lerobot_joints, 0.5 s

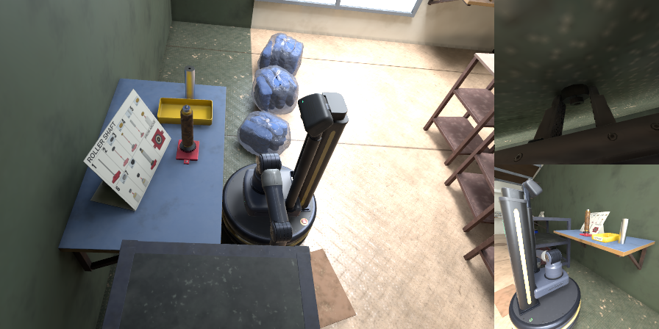R joints -96 108 53 -55 54 -23, 170 399 17, 69 -17 -71, 24 97 0, 35. Torso joints 28. Base. Camera 402 1119 1938, -13 -63 -77, -99 7 11
{"j1.pos": -95.7, "j2.pos": 107.6, "j3.pos": 52.9, "j4.pos": -55.4, "j5.pos": 54.1, "j6.pos": -22.9, "grip.pos": 32, "t1.pos": 28.1, "forward.pos": 0.0, "left.pos": 0.0, "turn_left.pos": 0.0}

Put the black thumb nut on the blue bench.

{"j1.pos": -95.7, "j2.pos": 108.5, "j3.pos": 51.6, "j4.pos": -55.2, "j5.pos": 54.3, "j6.pos": -23.2, "grip.pos": 0, "t1.pos": 59.3, "forward.pos": 0.1, "left.pos": 0.0, "turn_left.pos": 0.0}
